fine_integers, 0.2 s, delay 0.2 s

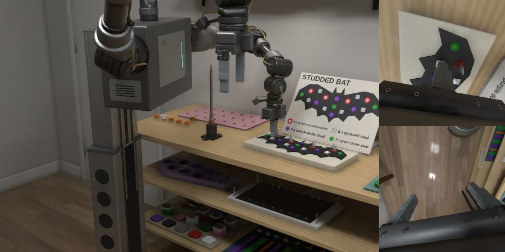R 477 -416 450, 0 0 -100, 0 100 0, 110. L 395 426 54, 0 0 -100, 39 92 0, 0. Base. Camera 804 -1465 679, -37 88 -29, 92 38 -2
47655,-41632,45023,9,31412,-2,11000,39535,42607,5423,-6269,-30782,-5,0,0,0,0

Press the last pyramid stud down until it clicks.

47692,-41618,45015,10,31415,-4,11000,39508,42630,4470,-6277,-30770,12,38,2,7,-2
